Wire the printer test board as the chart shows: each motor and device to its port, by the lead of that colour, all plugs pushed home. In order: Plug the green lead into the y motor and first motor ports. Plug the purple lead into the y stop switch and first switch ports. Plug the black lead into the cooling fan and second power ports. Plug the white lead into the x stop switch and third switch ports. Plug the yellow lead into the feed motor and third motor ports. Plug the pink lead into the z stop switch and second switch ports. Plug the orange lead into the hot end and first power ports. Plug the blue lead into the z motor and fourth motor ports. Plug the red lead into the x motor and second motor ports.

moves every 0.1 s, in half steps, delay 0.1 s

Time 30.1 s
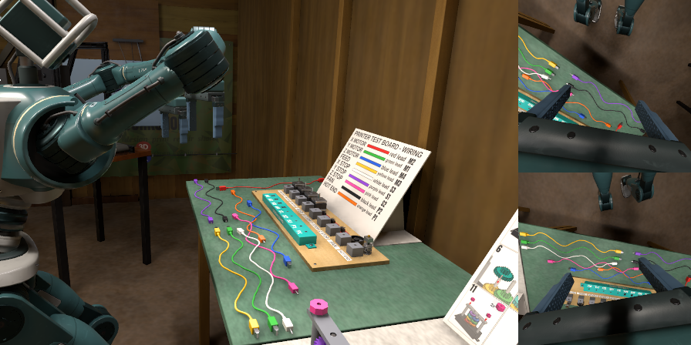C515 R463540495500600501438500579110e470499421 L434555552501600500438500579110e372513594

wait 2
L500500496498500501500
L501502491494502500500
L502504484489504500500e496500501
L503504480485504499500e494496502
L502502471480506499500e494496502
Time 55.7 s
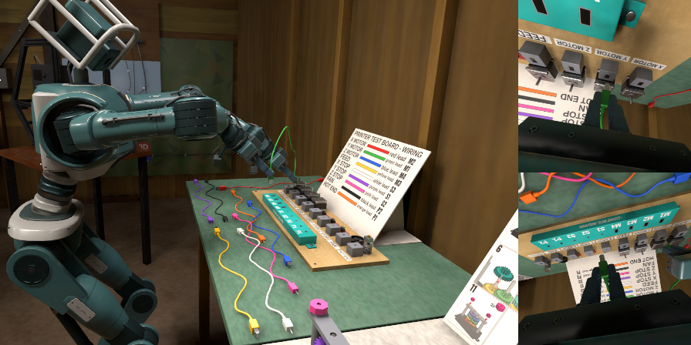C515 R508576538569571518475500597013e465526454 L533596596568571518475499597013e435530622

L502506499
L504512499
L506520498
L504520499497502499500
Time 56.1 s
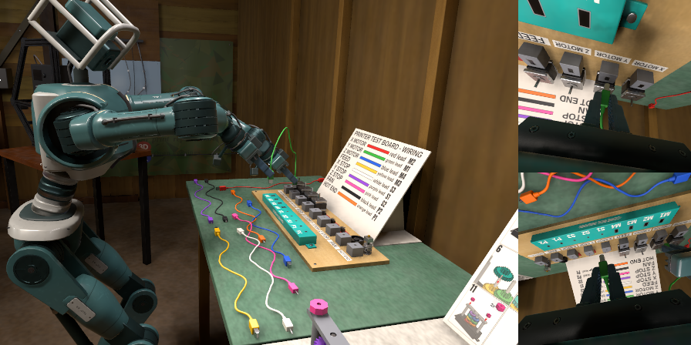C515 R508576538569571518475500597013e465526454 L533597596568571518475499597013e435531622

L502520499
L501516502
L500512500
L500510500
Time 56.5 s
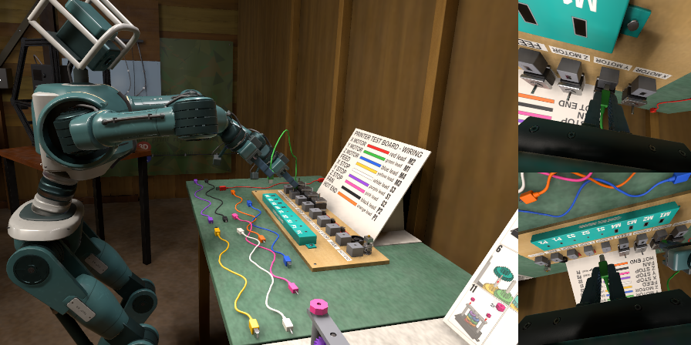C515 R508576538569571518475500597013e465526454 L534601596569570517476501597013e436534621

hold
hold
hold
L500514500500500500500
L502520499
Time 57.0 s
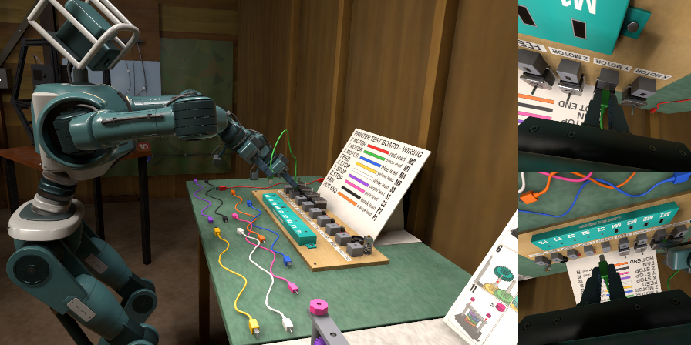C515 R508576538569570518475500597013e465526454 L534601596569570517476501597013e436534621

L503526501
L504524500499500503500
L505524502498500505500
L504524500499500509500
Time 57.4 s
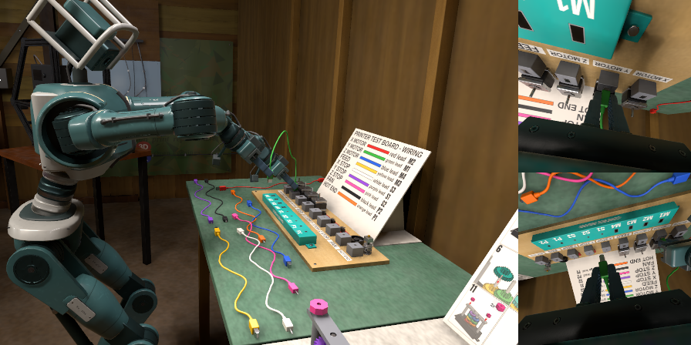C515 R507576538569570518475500597013e465526454 L534602596569570517475501597013e436535621

L505522502497500510500
L504522500497500510500e502502489
L501508502500500500500
L498498501503500492500
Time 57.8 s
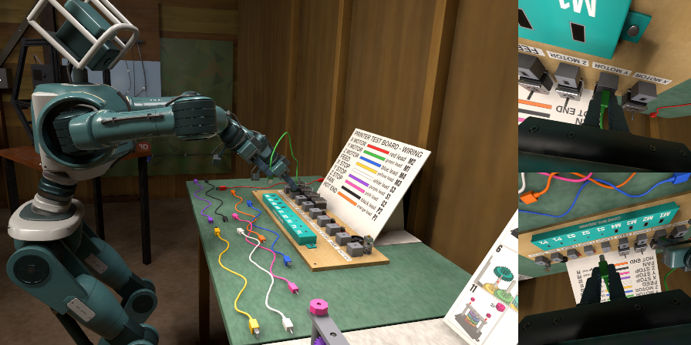C515 R507576538569570518475500597013e465526454 L534603596566573516475501597013e437536620

L497498499502500493500
hold
hold
hold
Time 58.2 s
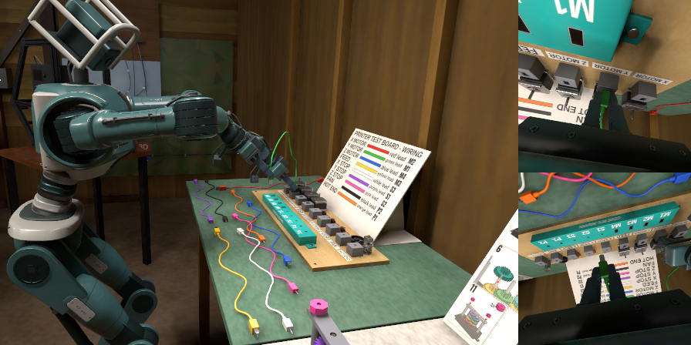C515 R508576538569571518475500597013e465526454 L534603596569570517475500597013e436534620

hold
L498498501500500500513
hold
L498498501
L500500500
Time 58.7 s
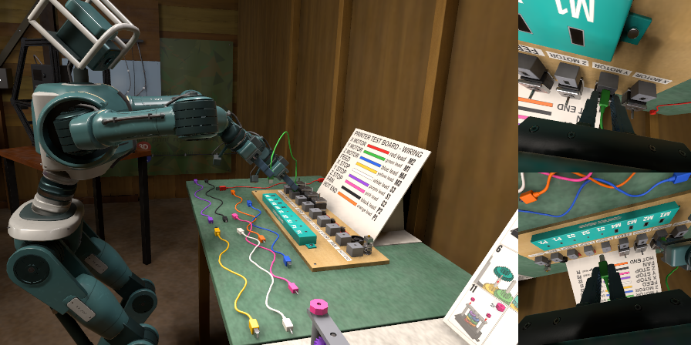C515 R508576538569571518475500597013e465526454 L534603596569570517475500597026e436534620

hold
L497498499
L493490498
L481474496
L473454496
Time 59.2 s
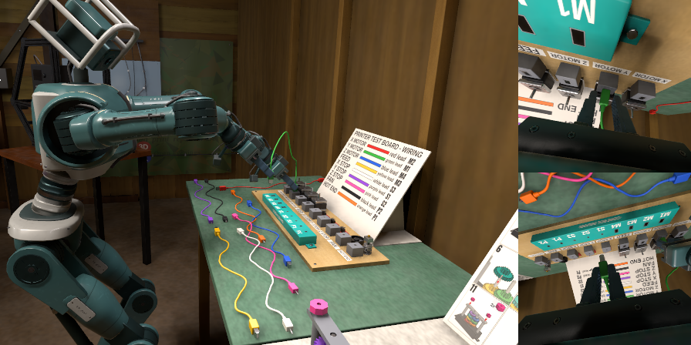C515 R508576538569571518475500597013e465526454 L533602596569570517475500597026e436533621

R500500504 L466432496e480444525
R496500519 L460418503
R492500546 L448414522
R486502576 L437420543
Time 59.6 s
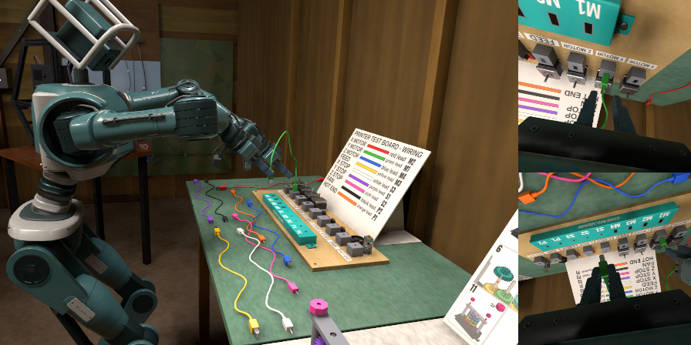C515 R507576540569571518475500597013e465526455 L526589595569570517475500597026e432523627

R483512605e523500605 L423432568e426446576
R480522621e519506621 L413446581e412456583
R481536623e512518624 L406456590e400472586
R491544609e503530608 L406468590e393488584
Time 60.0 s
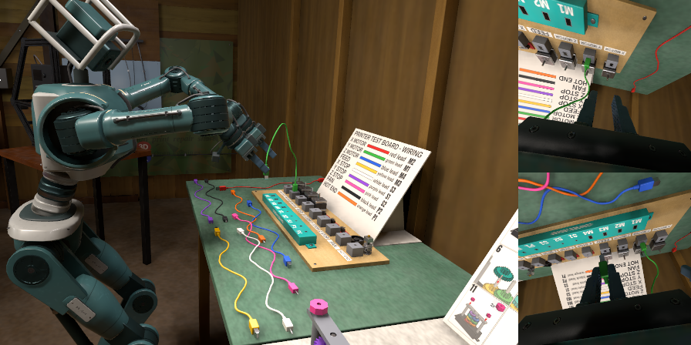C515 R504579560568571518475500597013e470527476 L510575607569570517476501597026e417512642

R514550585502498499500e498534584 L409476587e391518583
R532550561 L417484579e395532573
R546546536 L436492561
R548538518 L459496539501500502500
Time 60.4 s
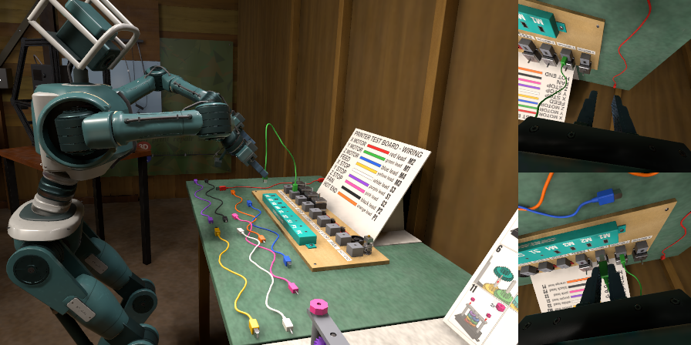C515 R505588578568571518475500597013e469533495 L492569625569570517476501597026e395514659

R536528505 L481500518
R522520500 L494502507
R509508501
hold
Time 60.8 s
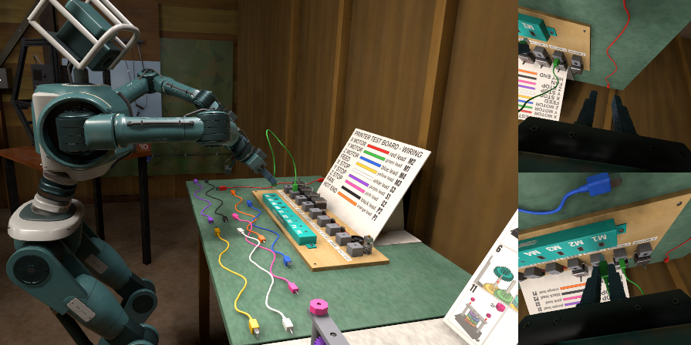C515 R513595581568571518475499597013e469538498 L486569630569571517476501597026e388516662

hold
hold
hold
R500502500
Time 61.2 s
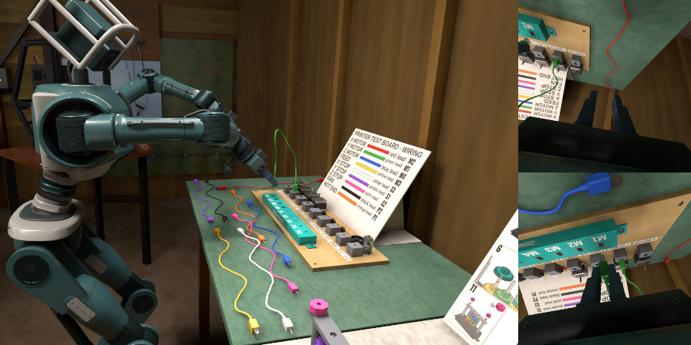C515 R513595581568571519474499597013e469539498 L486569630569571517476500597026e388516662

R498508501
R496514501503502501500
R494520502
R496522501
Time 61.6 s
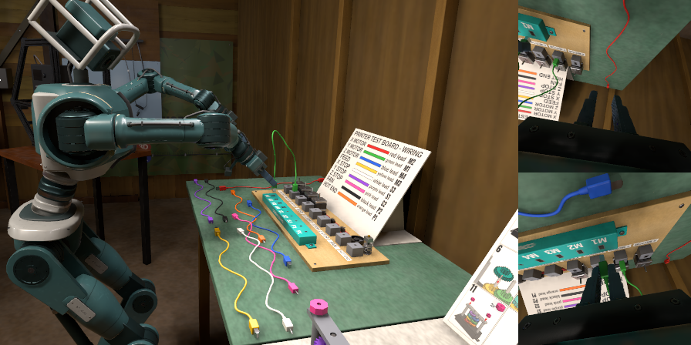C515 R513596581568571519475499597013e469540498 L486569630569571517476500597026e388516662

R497520499502500499500
R498516501
R500512500
R500510500
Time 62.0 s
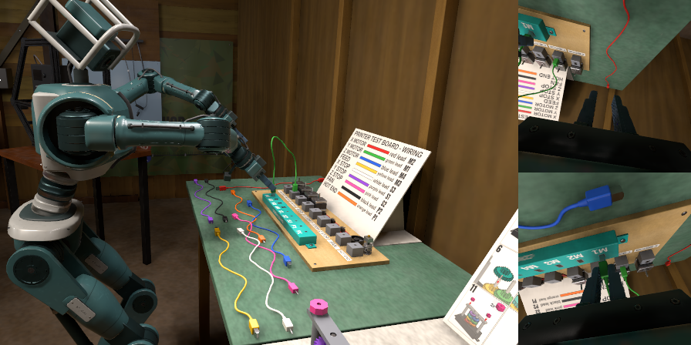C515 R512600582568570520475497597013e469542498 L486569630569571517476500597026e388516662

hold
hold
hold
hold
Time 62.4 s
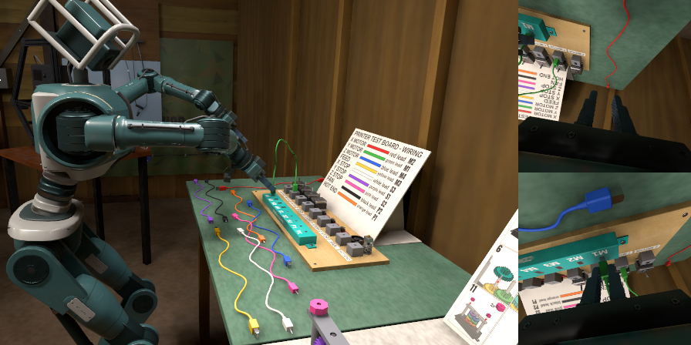C515 R512601581569570519476497597013e469543498 L486569630569571517476500597026e388516662

R500514500500500500500
R502522499e499506503
R503526501e498508507
R504524500499500503500e498510507
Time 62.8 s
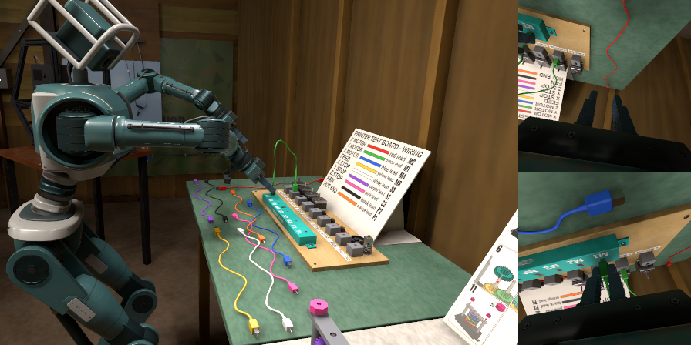C515 R512602581569569520476497597013e469543498 L486568630569570517476500597026e388516662

R504524500498500507500e499510503
R505520502497498510500e499506503
R504516500497500510500e499504503
R504514500499500509500e500504504
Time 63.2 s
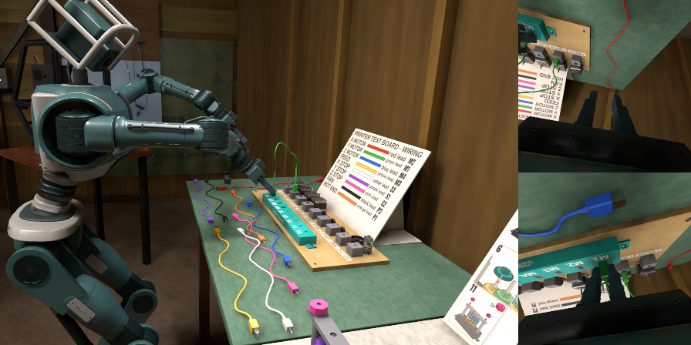C515 R512603582567572519475498597013e469543499 L486568630569570517476500597026e388517662

R500506500501500502500
R497498499502500495500
R497498499502500493500
hold
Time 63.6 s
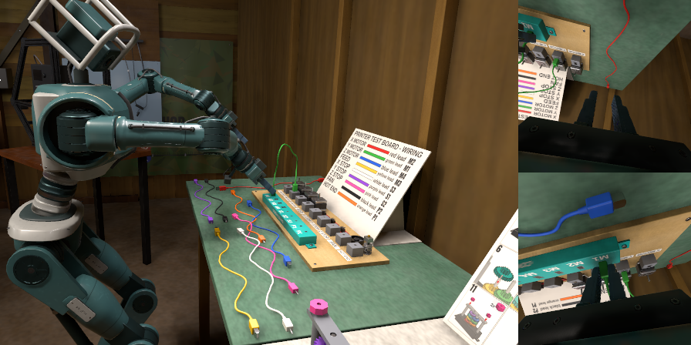C515 R512603582568571519476497597013e469543499 L486569630569571517476500597026e388517662

hold
hold
R498498501500500500513 L491504499505506507518
L478510498511514517500
R497496499 L461518498519526531500
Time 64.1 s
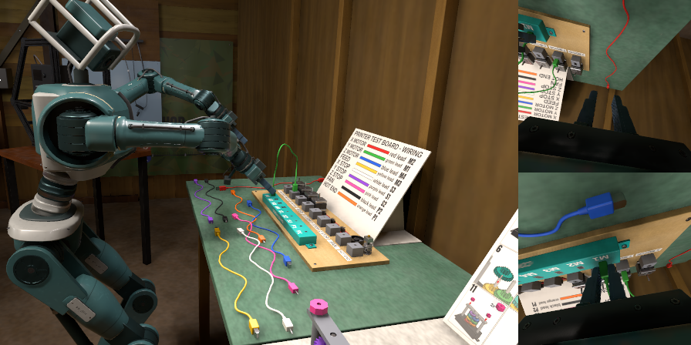C515 R512603582569570519476497597013e469543499 L486569630568572517477499597026e388516662

R495494498 L446526499525534542500e498500501
R487482494 L434532502530540550500
R476468492 L427536507532544554500
R461448489 L425538512532546556500
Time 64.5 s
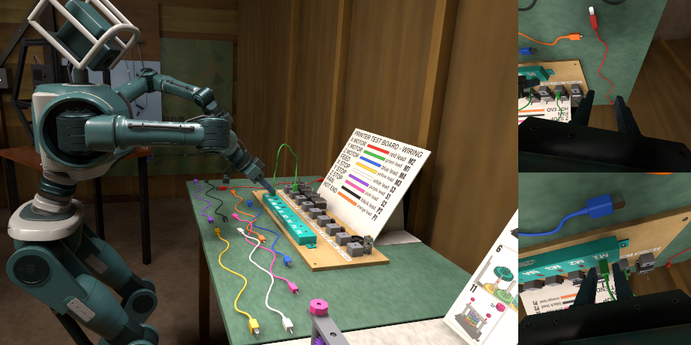C515 R511601581569570519476497597026e469542498 L475574630550585517502480598039e387515662

R450438487497498503518e502456482 L425540516532544554500e514504497
R443442486488490509500e501450485 L427542522534544554500e516510498
R440456483477482513500e498454488 L427546526534544554500e520510497
R437478477463470521500e497462493 L430548529532544556500e525518497
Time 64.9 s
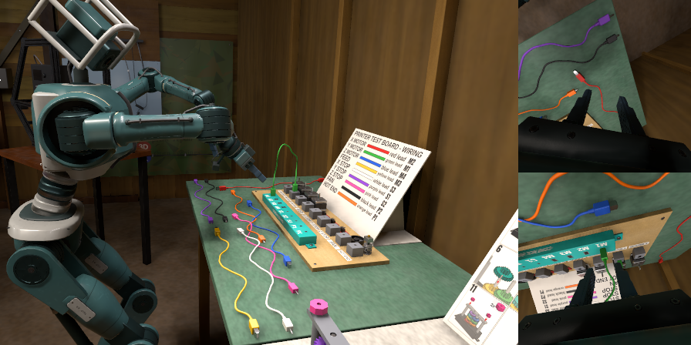C515 R501590578566572519473500596038e469534494 L460582633521594526543467584044e389516661

R438498473453462527500e496472501 L433552532532544556500
R438512466448458531500e496478506 L439556536534546554500
R438514462446456534500 L442556538534546554500e534528493
R438516455445456534500 L450554537531542552500e538536492
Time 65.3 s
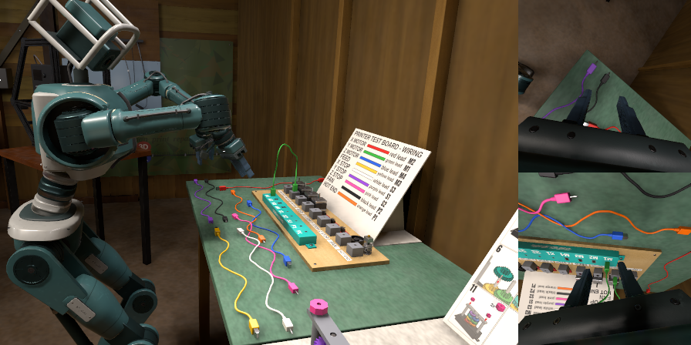C515 R488588573550586509448521583044e469527494 L446593639496589546579475556044e395519660

R441518452445456534500 L457552534530538549500e542528486
R445522446444456532500 L471540526523530536500
R448526443446456532500 L480528516516520524500
R452528443446458532500 L493514509506510510500
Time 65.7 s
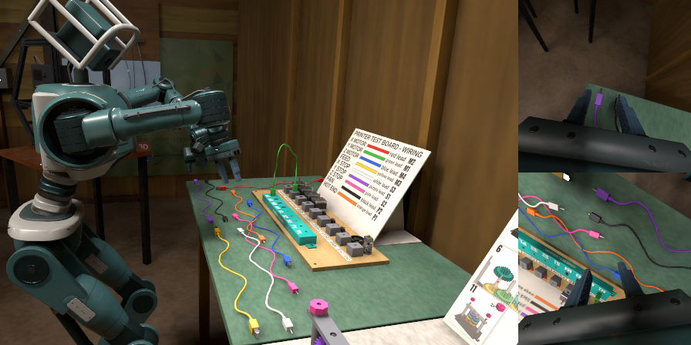C515 R476591563529595486420532551044e468526497 L437603646483574566596496529044e403525658

R456530442446458534500 L497506503
R461530444446456534500e491506538 L500500500500500500500
R468534444448456531500e484486547
R475532447449458528500e481486550
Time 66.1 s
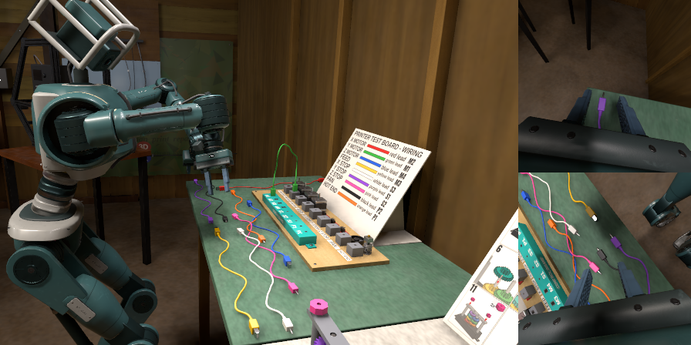C515 R467598551517589457403524511044e467528502 L436605647482571569597500525044e404525657

R479530452453464527500e486508542
R486524465464472523500
R491516478475480514500
R496508491490490506500
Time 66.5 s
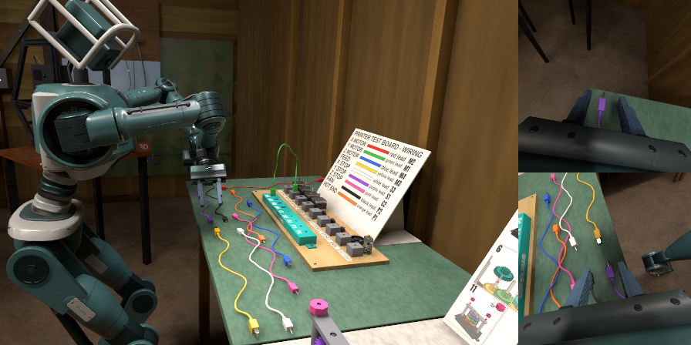C515 R462604541516574434402503480044e464529511 L436605647482571569597500525044e404525657

hold
R500500500500500500500
hold
R500500500500500500478 L500500500500500500478
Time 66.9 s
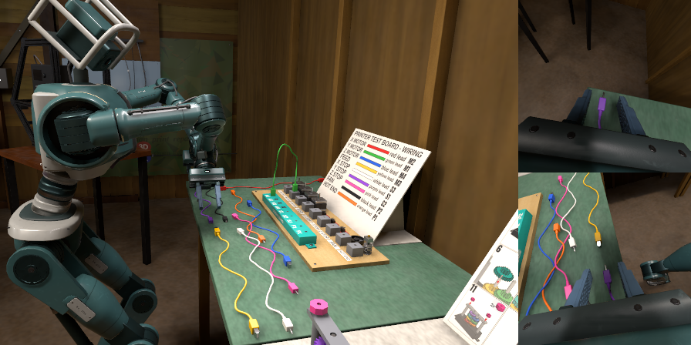C515 R462605540517571432403500475044e464530512 L436605647482571569597500525044e404525657

R500510500500502500500 L502510499
R501520502 L504520499
R501530502499502498500 L504534500
R503536501 L500540500e510528498
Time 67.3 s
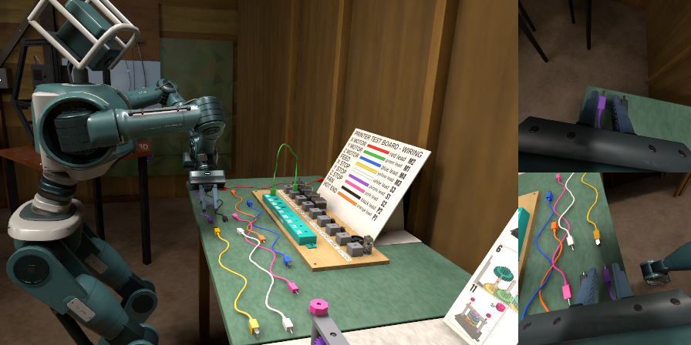C515 R462608540517571431403500476022e464532512 L436608647482571569597500525022e405526656

R500534500 L500536500e503534503
R500526500 L500526500499500498500e498530505
R500516500 L500516500
R500510500 L500510500
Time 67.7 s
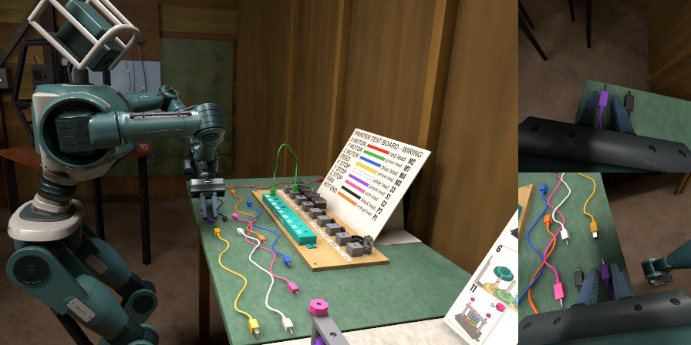C515 R462614540517570431403500476022e463536514 L436615647482571568597500525022e407533656

hold
L500508500
L500508500498500501500
hold
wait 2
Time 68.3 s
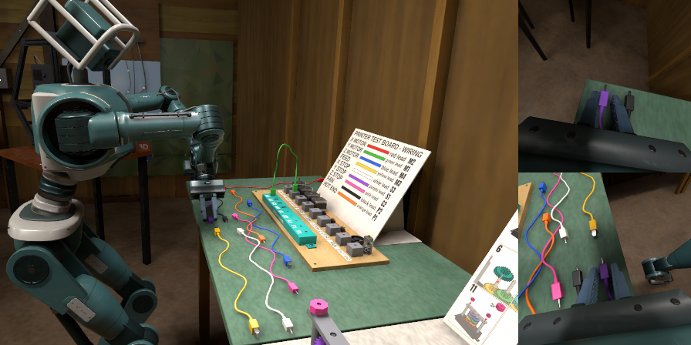C515 R462615540517571431403500476022e463537514 L436615647482570569597499525021e407533656

R503500501
R503500503
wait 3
R500504500
R500506500
R500508500
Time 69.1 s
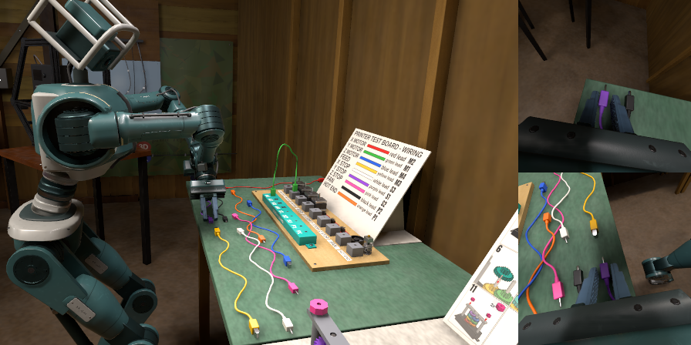C515 R462615540517570431403500476022e463537514 L436615647482570569597499525021e407533656

hold
hold
R500504500501500502478 L500504500498500501479
hold
R500502500 L498502501
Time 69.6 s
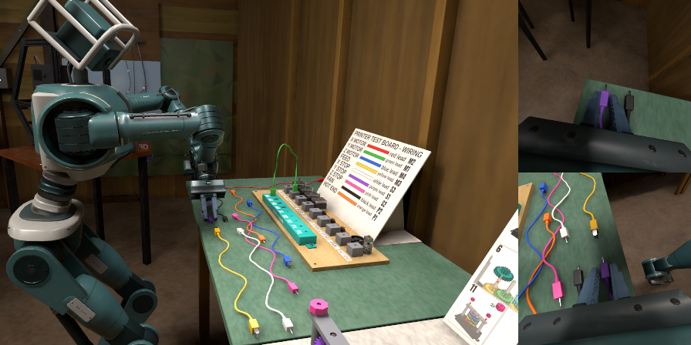C515 R462615540517570431403500476014e463538514 L436615647482570569597499525014e407533656

hold
hold
hold
R499496498 L498496501
R500486500502502499500 L499486498
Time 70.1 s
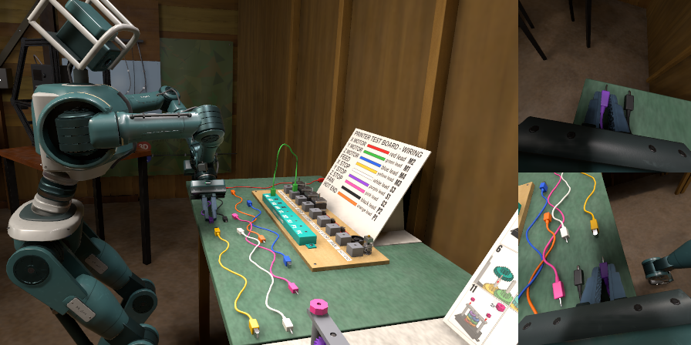C515 R462615540517570431403500476013e463537514 L436615647482571569597500525013e407533657

R504470499505504496500 L503470492497496497500
R510458498509508495500 L510456481494492490500
R526444496519516488500e511446457 L522444457488484479500
R540436493530524482500 L534436438482476470500
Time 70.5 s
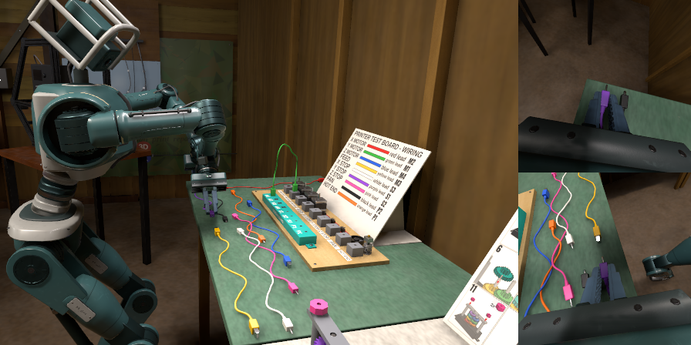C515 R464608540516573434402504480013e464533511 L437608644483574565596496529013e405531657

R553432492538532477500 L544430421477468464500
R560432494542536475500 L552430411475464458500e513470484
R567436496541536473500 L558434407475462456500e520470479
R573442495543536473500 L564440405472462455500e520470479
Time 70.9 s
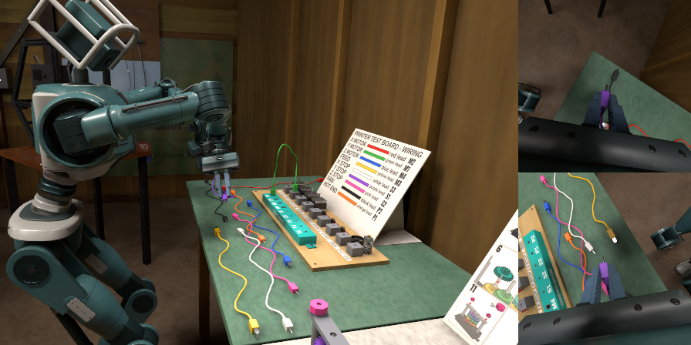C515 R475594539516586452403522507013e467521496 L447593628492586550582477552013e405525656

R578456498547536471500 L568450405471462453500
R585468497549538470500 L575460405470460451500
R590480495548540469500 L580470403470460450500
R596490493548540469500e496504433 L583476404470460450500
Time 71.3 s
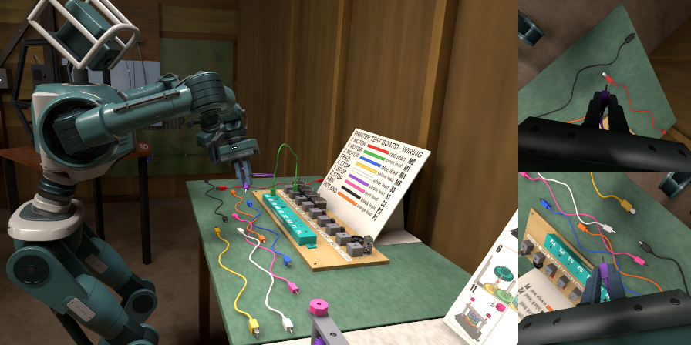C515 R492585538525594478415533542013e467516480 L462583608512594532554467577013e411520651

R602494491552540467500e494508436 L586480407469458448500
R605496487552542467500 L589482410467458448500
R605498483552542467500 L589486414467458448500e541504456
R609502482552542467500 L589488419468458446500e543510451
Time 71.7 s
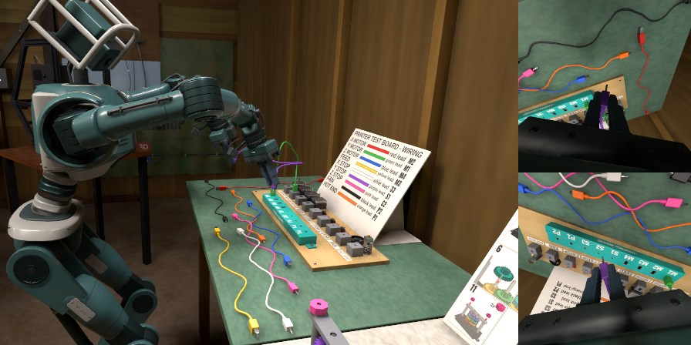C515 R513584536543590501441527576013e466518467 L480579589539590519516473595013e419521643

R608504475550540468500 L583490427471458447500
R604512475546536469500 L575490434473462453500
R591524480536528476500 L557494452479472463500
R576536490524520484500 L536496471486482475500
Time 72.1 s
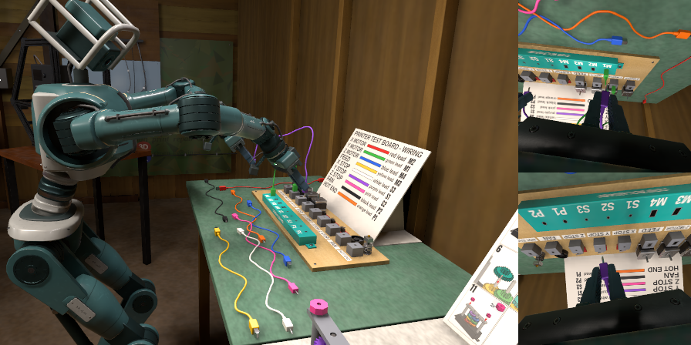C515 R535585532564576516469507595013e466526458 L496576574563576517482494598013e428524633

R558544499513510490500e510532520 L519500488492490486500
R542546508
R526536507499500498500
R515524505
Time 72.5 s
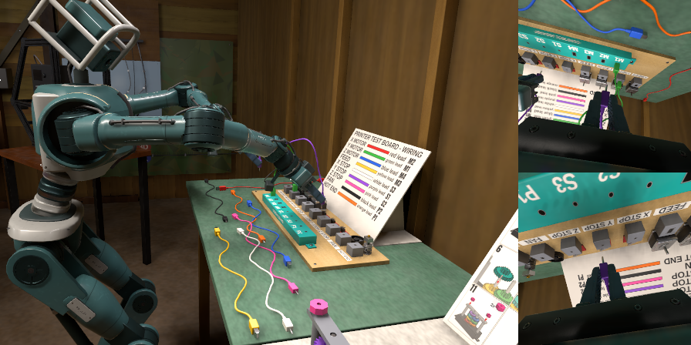C515 R547593531569571517475500597013e468533461 L500576571568571517475500597013e431527629

hold
hold
R500500500
hold
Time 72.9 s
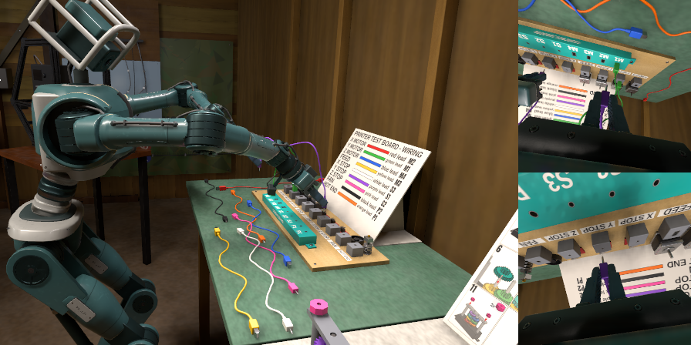C515 R548595532569571517475501597013e469535463 L500576571568571517475500597013e431527629

hold
hold
hold
hold
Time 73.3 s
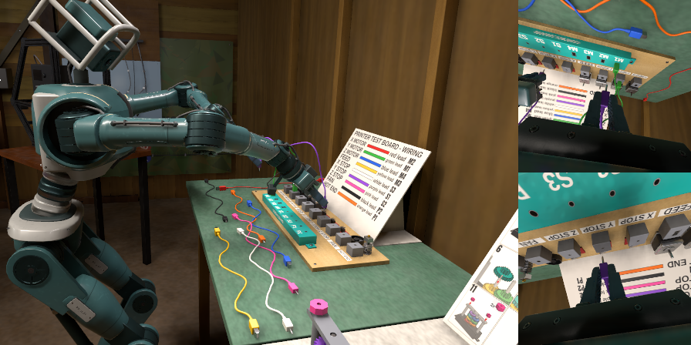C515 R548595532569571517475501597013e469535463 L500576571568571517475500597013e431527629

hold
R501508502502500499500
R501514504
R503520503504500499500
R503518503
R501518502
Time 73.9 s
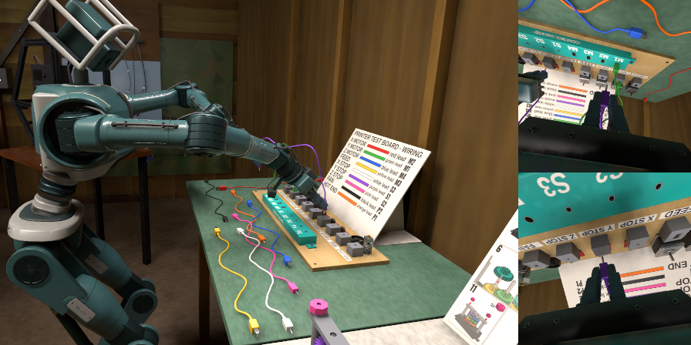C515 R548598532569570518475499597013e469537464 L500576571568571517475500597013e431527629

R501516502
R500512500
R498510501
hold
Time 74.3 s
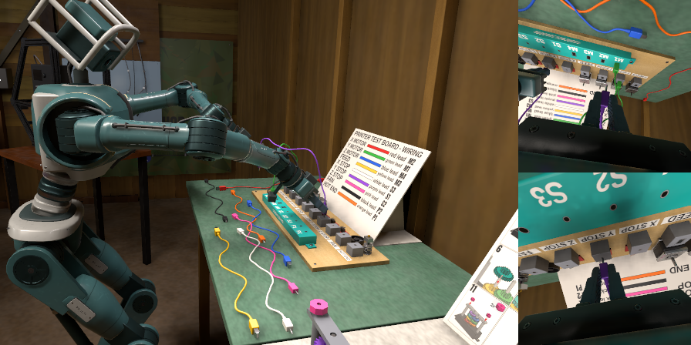C515 R549601533569570518475499597013e469539464 L500576571568571517475500597013e431527629

R500508500501500502500
hold
hold
R501516502500500500500
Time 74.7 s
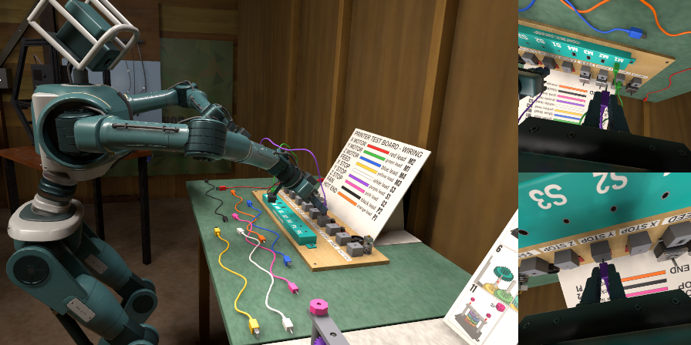C515 R549601533569569519476498597013e469539464 L500576571568571517475500597013e431527629

R503524501
R504526500
R504526500499500503500
R505526502498500507500
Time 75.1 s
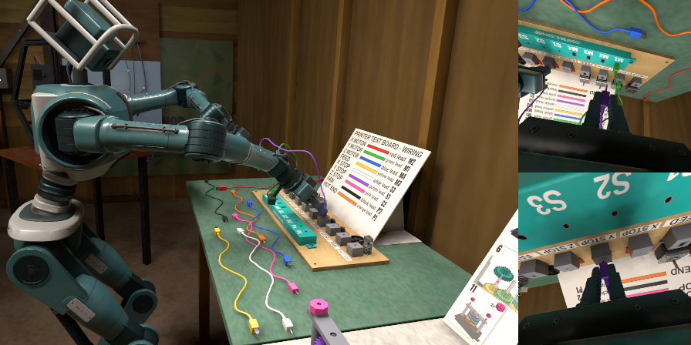C515 R549602533570569519476498597013e469540464 L499576571568571517475500597013e431527629

R505524502497500510500
R504516500499498509500
R504514500498498507500
R502508499500500500500
